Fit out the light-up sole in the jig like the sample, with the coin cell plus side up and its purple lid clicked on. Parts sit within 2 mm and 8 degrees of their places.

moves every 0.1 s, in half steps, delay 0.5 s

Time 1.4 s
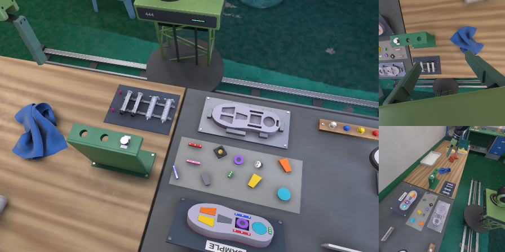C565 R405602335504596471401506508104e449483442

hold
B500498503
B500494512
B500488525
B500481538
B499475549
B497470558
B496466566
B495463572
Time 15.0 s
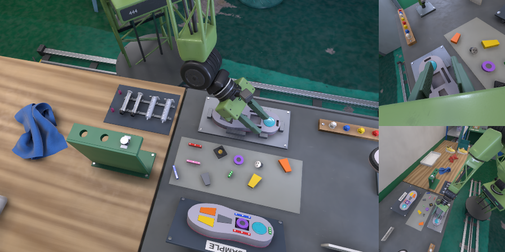C565 R544667323570557457447500415046e484525392

R468514480
R488510492499500502500
hold
R500502500
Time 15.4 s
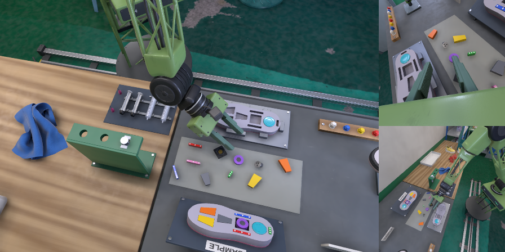C565 R525669312569559458448501415046e469526386

hold
hold
hold
R500512500500500500487
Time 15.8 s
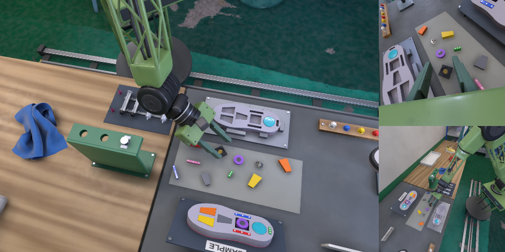C565 R518671309569560458448500415046e464528382

R502524501
R502528499
R500522500
R500516500
R500512500
hold
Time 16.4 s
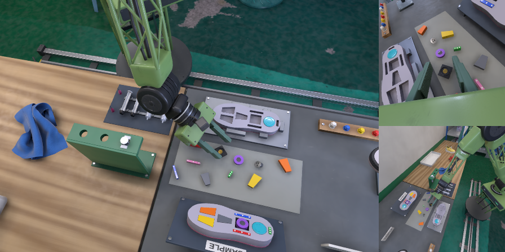C565 R518672309568560458448500415046e464529381

hold
R500502500500500500485
hold
hold
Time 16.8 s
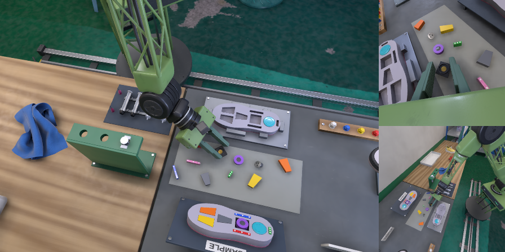C565 R519677309568560458448500415033e465533378

hold
hold
R500500500500500500492
hold
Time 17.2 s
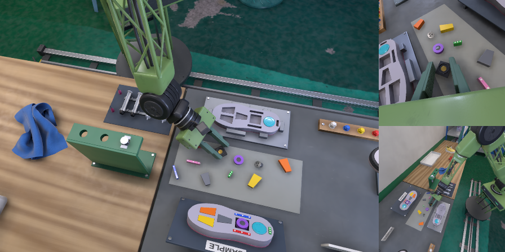C565 R519678309569559458448500415030e465533378

hold
R500482500
R503466503
R520460518500490500500
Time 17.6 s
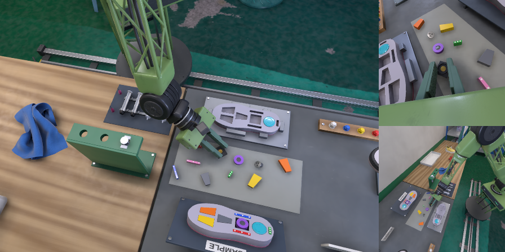C565 R519678309569559458448500415023e465533378

R537468531500478500500
R547474541500468500500
R548480543500462500500
R546490543500460500500
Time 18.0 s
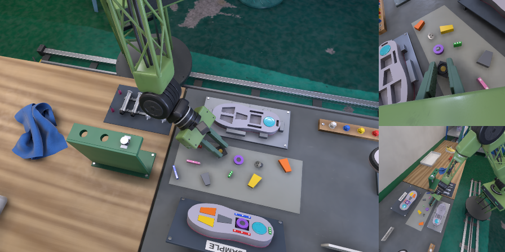C565 R519676309569559458448500415023e465532379

R542492543502458501500
R542494541502458501500
R540498541500460500500
R538502542501460498500
